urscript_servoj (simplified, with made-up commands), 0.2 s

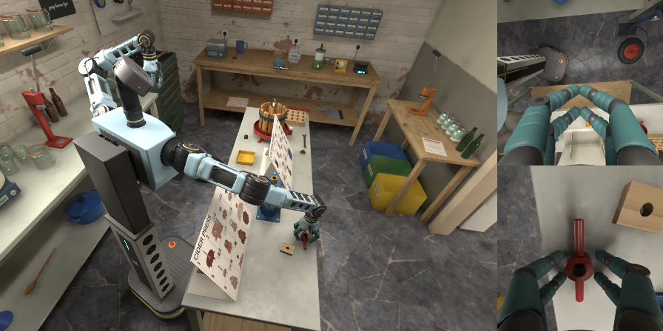R joints 61 85 -98 53 -68 60 28, 313 -690 19, 0 0 -100, -42 91 0, 42, tips 19 -29 132, 19 29 131, -19 29 131, -19 -29 131. L joints 139 60 -98 106 -55 115 72, 363 260 458, 0 0 -100, 94 34 0, 0, tips 19 5 130, 19 -8 131, -19 -6 130, -19 7 130. Torso joints 776. Base. Camera -413 -794 1022, 64 39 -66, 56 -83 6
right: servoj([1.0606, 1.4761, -1.7031, 0.9276, -1.1944, 1.0412, 0.4862])
right: rq_move(158)
right: set_thumb([0.019, -0.029, 0.132])
right: set_index([0.019, 0.029, 0.131])
right: set_middle([-0.019, 0.029, 0.131])
right: set_ring([-0.019, -0.029, 0.131])
left: servoj([2.4329, 1.0461, -1.7189, 1.8501, -0.9586, 2.0108, 1.2630])
left: rq_move(255)
left: set_thumb([0.019, 0.005, 0.130])
left: set_index([0.019, -0.008, 0.131])
left: set_middle([-0.019, -0.006, 0.130])
left: set_ring([-0.019, 0.007, 0.130])
set_torso([0.776])
set_base([0.000, 0.000, 0.0000])

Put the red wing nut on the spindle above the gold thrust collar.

right: rq_move(214)
right: set_thumb([0.019, -0.016, 0.132])
right: set_index([0.019, 0.017, 0.131])
right: set_middle([-0.019, 0.017, 0.131])
right: set_ring([-0.019, -0.017, 0.131])
left: set_thumb([0.019, 0.003, 0.130])
left: set_index([0.019, -0.004, 0.129])
left: set_middle([-0.019, -0.003, 0.129])
left: set_ring([-0.019, 0.003, 0.129])
set_base([0.000, 0.000, 0.0002])
